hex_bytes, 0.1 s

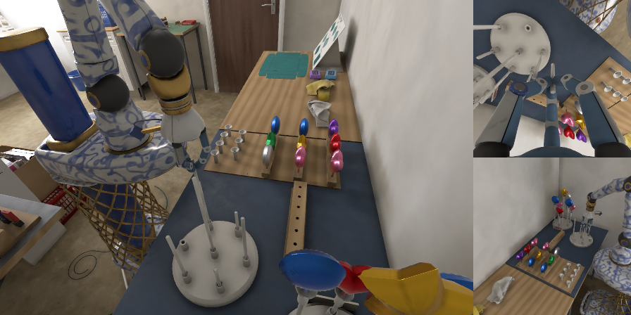R -130 366 419, 1 100 0, 24 0 97, 3, tips 0 -8 147, 9 5 147, -9 4 147. Base. Camera 600, -4 64 77, 100 7 0

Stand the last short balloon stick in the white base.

86A71287F800800800FFF800800800800800800800800800800800800
